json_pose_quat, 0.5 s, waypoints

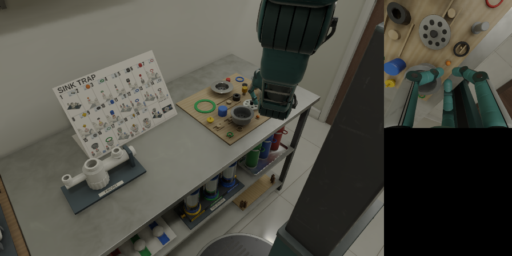R 365 -370 88, 0 0 -100, -99 -14 0, 21, tips 0 -19 152, 16 9 152, -16 9 152. Base. Camera -164 406 783, 58 -45 -68, -62 -78 -2
{"arm": {"position": [0.365, -0.370, 0.088], "rotation": [0.001, -0.754, 0.657, 0.001], "gripper": 0.021, "thumb": [0.000, -0.019, 0.152], "index": [0.016, 0.009, 0.152], "middle": [-0.016, 0.009, 0.152]}, "base": [0.000, 0.000, 0.000]}

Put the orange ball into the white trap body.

{"arm": {"position": [0.364, -0.369, 0.025], "rotation": [0.000, -0.756, 0.654, 0.002], "index": [0.016, 0.010, 0.152]}, "base": [0.000, 0.000, -0.001]}
